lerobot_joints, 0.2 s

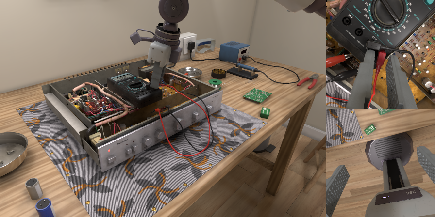R joints 152 4 -102 90 -84 62 173, 377 6 331, 0 0 -100, 0 -100 0, 104. L joints -52 146 47 86 -69 20 -16, 599 336 116, 20 10 -97, 48 -88 1, 18. Torso joints 568. Camera 137 730 400, 63 -58 -51, -68 -74 0
{"right_j1.pos": 151.9, "right_j2.pos": 3.6, "right_j3.pos": -102.5, "right_j4.pos": 90.3, "right_j5.pos": -83.8, "right_j6.pos": 61.5, "right_j7.pos": 172.9, "right_grip.pos": 100, "left_j1.pos": -51.7, "left_j2.pos": 145.6, "left_j3.pos": 46.8, "left_j4.pos": 85.6, "left_j5.pos": -68.8, "left_j6.pos": 19.6, "left_j7.pos": -15.6, "left_grip.pos": 18, "t1.pos": 568.2}

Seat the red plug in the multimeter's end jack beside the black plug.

{"right_j1.pos": 151.8, "right_j2.pos": 3.6, "right_j3.pos": -102.5, "right_j4.pos": 90.3, "right_j5.pos": -83.8, "right_j6.pos": 61.5, "right_j7.pos": 172.9, "right_grip.pos": 100, "left_j1.pos": -51.5, "left_j2.pos": 145.6, "left_j3.pos": 46.7, "left_j4.pos": 85.6, "left_j5.pos": -68.9, "left_j6.pos": 19.6, "left_j7.pos": -15.7, "left_grip.pos": 18, "t1.pos": 568.2}
